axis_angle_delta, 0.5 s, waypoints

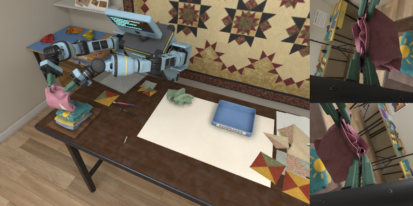R 799 -159 264, 71 56 -43, 56 -7 82, 4. L 787 -62 255, 77 -45 -44, -52 -4 -85, 8. Base. Camera 1256 733 900, -64 -37 -68, -50 87 -1

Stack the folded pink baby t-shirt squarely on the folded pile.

right position: 2.7 -0.7 -1.6; rotation: 0.10 -0.99 -0.03 5.6; gripper: 0.0
left position: 2.8 -0.7 -1.6; rotation: 0.06 -1.00 -0.03 5.1; gripper: 0.7
base: 0.0 0.0 0.0
